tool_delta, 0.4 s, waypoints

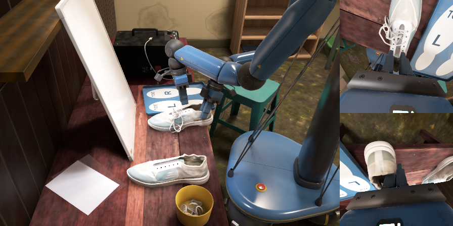R 149 768 1018, -34 89 -30, 34 -19 -92, 9. L 66 707 1038, 19 97 -15, -14 17 97, 19. Base. Camera 825, 1 60 80, 100 -1 0

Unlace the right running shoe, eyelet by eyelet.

R502499503501500500491 L494517500503498500500 B500500500
